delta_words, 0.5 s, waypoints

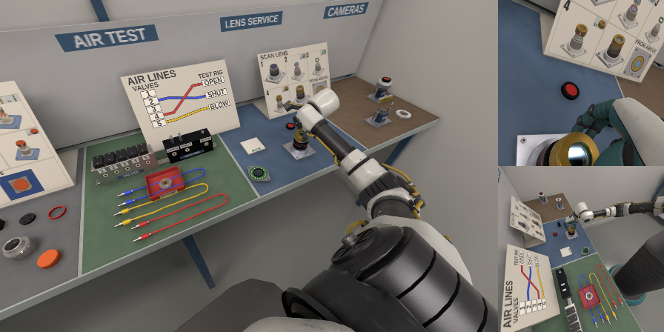R 222 509 654, -1 100 1, 12 0 99, 52, tips 9 13 124, 27 79 125, 6 81 126, -10 42 56, -22 42 51. Base. Head -36 46. Camera 1477, 1 73 68, 100 -1 0

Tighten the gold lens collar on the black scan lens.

R right 0 cw 1 open 21t505491500i498512500m500509500r500498504l501498506 B500500500
